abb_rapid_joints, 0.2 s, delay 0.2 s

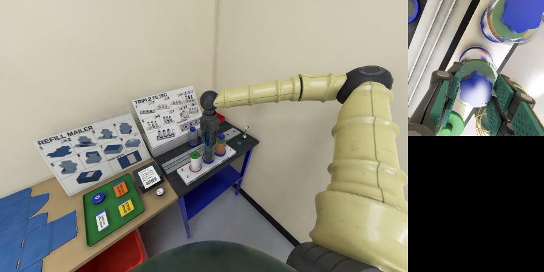R joints 121 49 59 116 105 76 116, 658 -206 982, 0 0 -100, -83 -56 0, 40. Torso joints 605. Base. Head -16 39. Camera 132 -25 1465, 75 -22 -63, -28 -96 0
MoveAbsJ [120.6,48.9,59.3,116.2,105.0,75.9,116.3], vmax, fine, tool0;
g_MoveTo 39.7;
Set_torso [605.3];
Set_base [0.0,0.0,0.0];
Set_head [-16.4,38.9];

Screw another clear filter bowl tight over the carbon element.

MoveAbsJ [122.3,48.3,57.1,116.2,106.1,74.4,145.2], vmax, fine, tool0;
g_MoveTo 54.9;
